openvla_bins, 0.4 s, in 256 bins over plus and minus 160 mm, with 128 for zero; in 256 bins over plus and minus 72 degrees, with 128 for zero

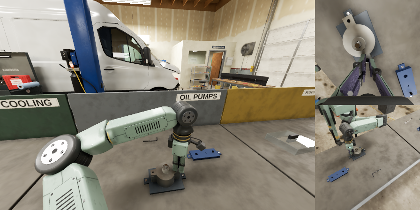R 88 255 440, 0 94 35, 29 -34 90, 8. Base. Camera 464, 0 -94 -35

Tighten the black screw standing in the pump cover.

126 129 126 128 211 159 0 128 128 128
